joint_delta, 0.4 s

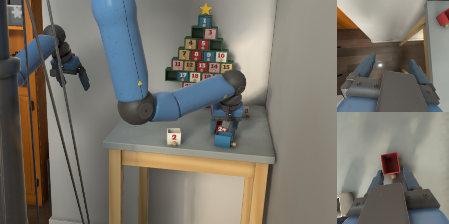R joints 40 6 96 27 -85 -57, 493 -428 784, 50 17 -85, 33 -94 0, 56. L joints -9 4 114 -2 -88 4, 549 149 863, 50 -5 -87, -9 -100 0, 94. Torso joints 635. Base. Camera -852 -652 1259, 91 28 -30, 30 -95 4

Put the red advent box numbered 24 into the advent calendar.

R500500500500500500478 B500500500
